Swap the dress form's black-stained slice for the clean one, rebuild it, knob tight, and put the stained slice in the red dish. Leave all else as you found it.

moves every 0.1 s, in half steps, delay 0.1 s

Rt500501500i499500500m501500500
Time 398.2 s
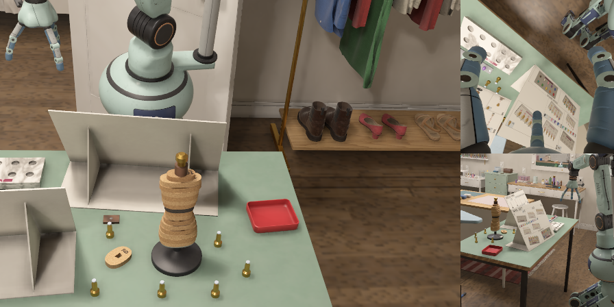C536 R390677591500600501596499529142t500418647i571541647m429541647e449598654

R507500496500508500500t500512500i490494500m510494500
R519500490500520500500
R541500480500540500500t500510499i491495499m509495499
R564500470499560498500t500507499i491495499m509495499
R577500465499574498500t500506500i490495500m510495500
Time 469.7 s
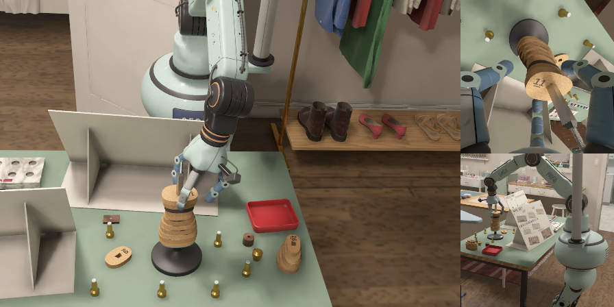C536 R495702489473596495406473482075t500454647i539523646m461523647e501599568

hold
Rt500505500i496497500m504498500
Rt500505500i496498500m504498500
Rt500501500i498499500m502499500
Rt500504499i495497499m506497499
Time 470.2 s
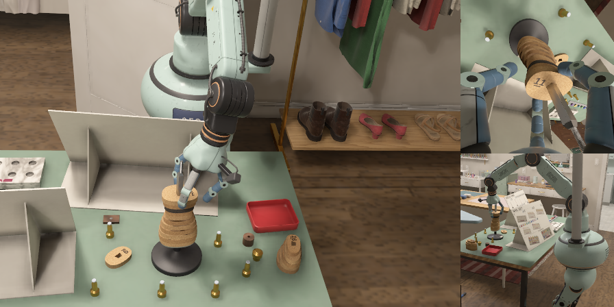C536 R495702489473596495406473482064t500461647i535520647m464520647e501599568

Rt500504499i493496499m507496499
Rt500505499i492496498m509495498
hold
Rt500502500
hold
Rt500497501i498500500m503500500
Ri497500501
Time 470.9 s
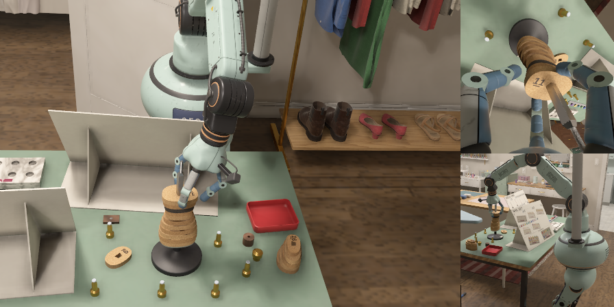C536 R495702489473596495406473482058t500466646i534518646m465519646e501599568

Rm504500500
Ri496500500m505499500
R500498500i495499499
R500488500m506498499
R500474500i494499499m507498499
R500458500
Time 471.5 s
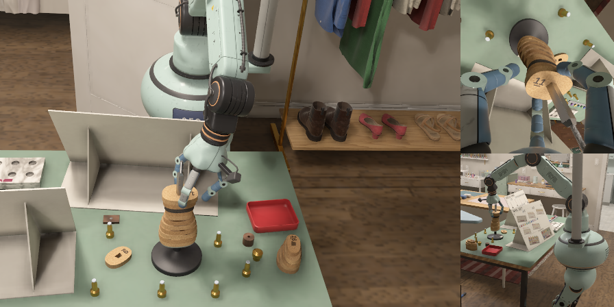C536 R495700489473596495406473482061t500463646i534519647m465520647e501598568

R500446500m508497499
R501442502i493499499
R501444502m509497498
R502442499i492498498
R502442499
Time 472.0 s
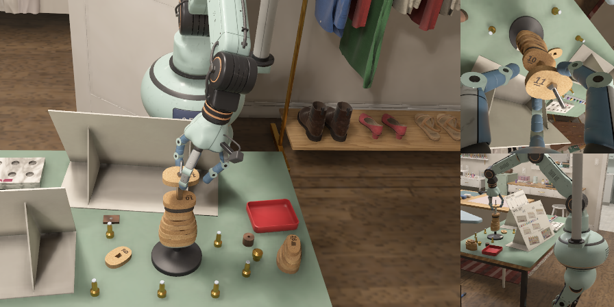C536 R495687489473596495406473482061t500463646i535519647m466519647e500593573

R500438500i491498498m509498498
R501440502
R506446506500502500500i490499498m510499498
R517460514
R541488530501506497500i489498498
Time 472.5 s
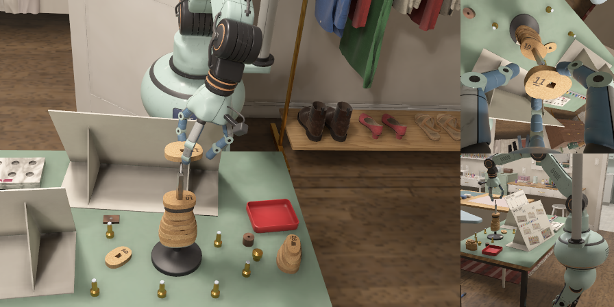C536 R495671490473596495405473483060t500463646i534519647m466518647e500589577

R566512546502508495500m511499497
R580526555502508492500
R581528558502510492500i488498498
R582528560501510493500m511499498
R582528560501510493500i487498498m512500498
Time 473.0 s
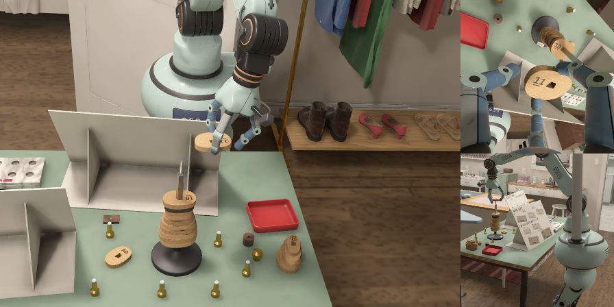C536 R512673502477597497403477489060t500463646i534519647m466518646e505584584

R579534562502510492500
R573538563501512490500i487499497
R563548566501512490500i486499497m513499498
R552556567501510490500
R537566569501510490500
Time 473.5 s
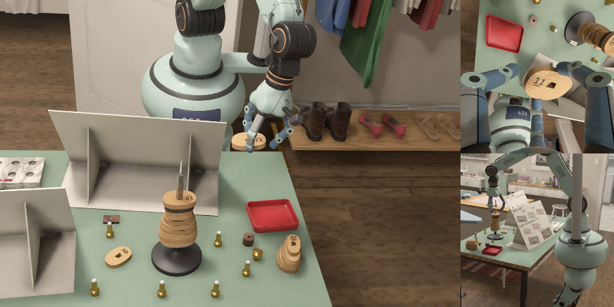C536 R533683519484599499401484499060t500463646i534519647m466519647e510581590

R524574569500512491500i486498497m514498497
R508580566500512491500
R498582564500510491500i485498496m515498496
R492584561501508493500
R489584560501510493500m516498496
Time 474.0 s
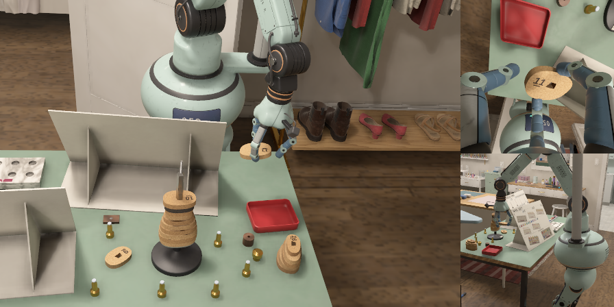C536 R538704538491600500401491509060t500463646i534519647m466519647e512580593

R488584554498510492500i485498496
R490584544498510492500i484498496
R492582532499508494500
R494576519499506494500m517497496
R499558510500506496500
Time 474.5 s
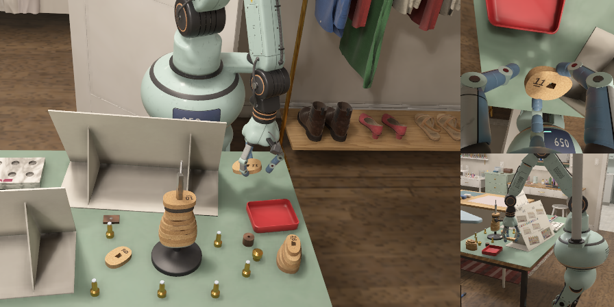C536 R535726551498600500402498517060t500463646i533519647m466519647e516586585

R499536503i483498496m518497496
R500518500
hold
Ri483497496m519497496
hold
